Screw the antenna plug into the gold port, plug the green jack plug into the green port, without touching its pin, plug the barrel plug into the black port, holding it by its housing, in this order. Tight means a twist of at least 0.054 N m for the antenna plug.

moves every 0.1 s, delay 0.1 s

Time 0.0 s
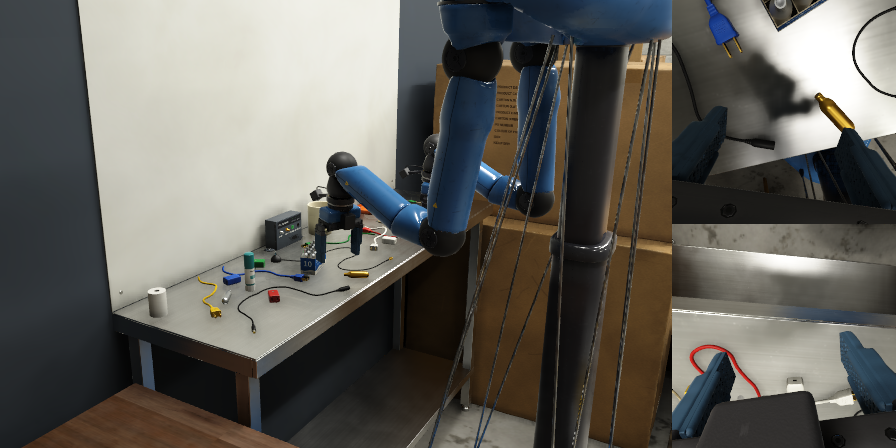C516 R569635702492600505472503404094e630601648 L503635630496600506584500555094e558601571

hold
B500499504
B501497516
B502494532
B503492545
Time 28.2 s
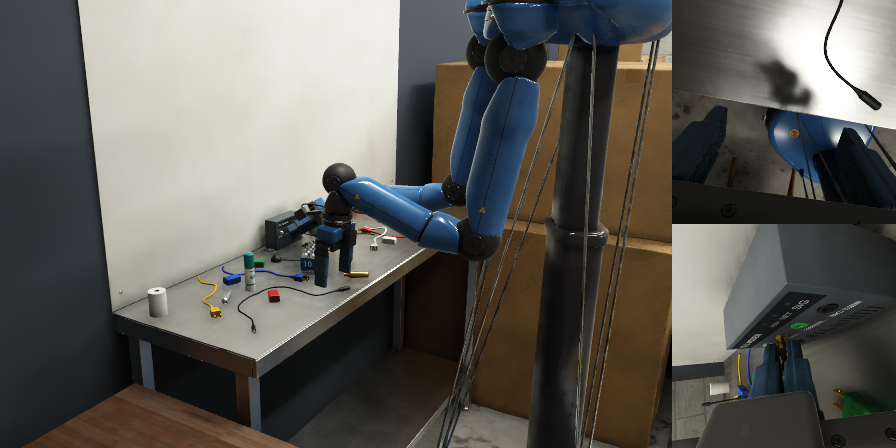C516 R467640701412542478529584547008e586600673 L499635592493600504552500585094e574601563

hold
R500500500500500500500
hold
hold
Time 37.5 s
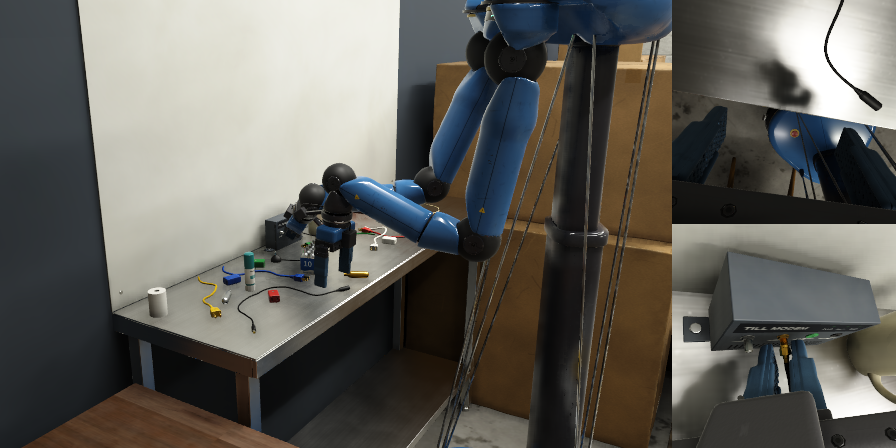C516 R469641704472561575541437566015e566596664 L499635592494600504552500585094e574601563

R501499501507500496500
hold
hold
hold
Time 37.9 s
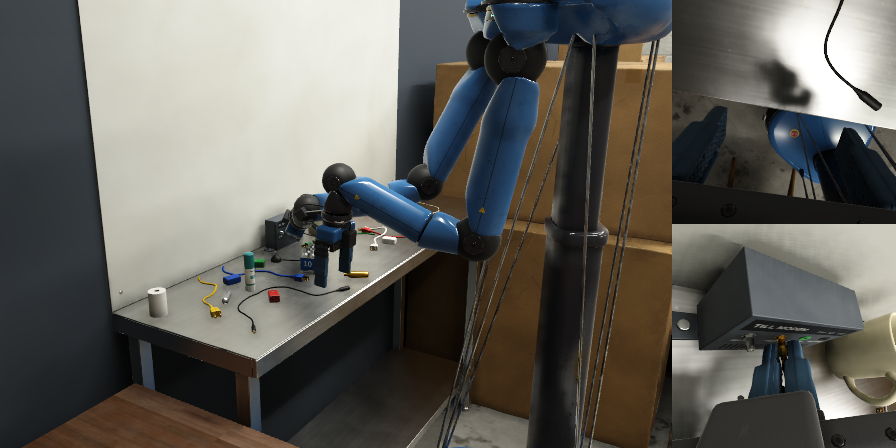C516 R469641704476552582536427558008e561593662 L500635592493600504552500585094e574601563

R500502499497500501500
R500503499485500508500
R499504498471500517500
R499505497462500523500
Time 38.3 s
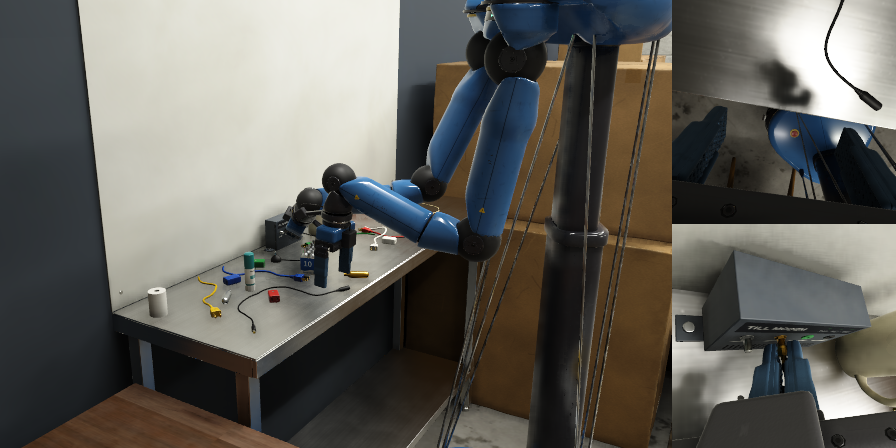C516 R469641704471563573542440568008e563595663 L499635592494600504552500585094e574601563

R498504497459500525500
R498503496460501524500
R498503496462501523500
R498502496464501522500
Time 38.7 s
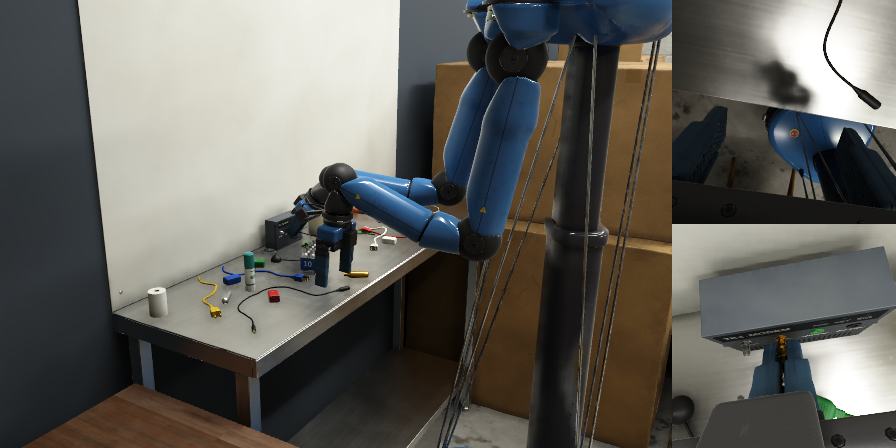C516 R468641702443578527552508585008e577599669 L500635592493600504552500585094e574601563

R498501497466501520500
R499501497468501519500
R499500497469501518500
R499500497470501517500
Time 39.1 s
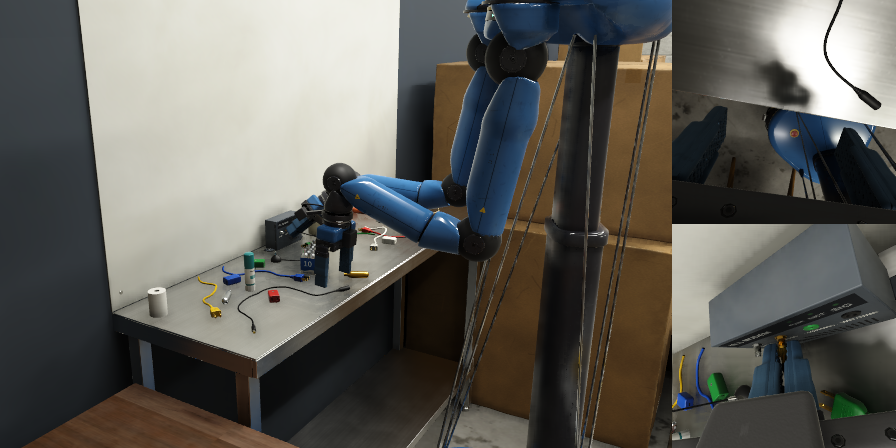C516 R467641701420560490540563566008e585600671 L500635592493600504552500585094e574601563

R499500498477501513500
R500501499489501505500
hold
hold
